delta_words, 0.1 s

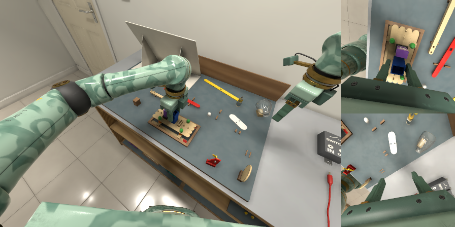R 369 328 267, 0 100 0, 82 0 57, 72. L 14 425 330, -1 100 0, 57 1 82, 41. Base. Camera 513, 0 78 62, 100 0 0

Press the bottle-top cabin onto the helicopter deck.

R right 14 down 11 away 30 cw 10 open 2 L up 1 near 1 open 5
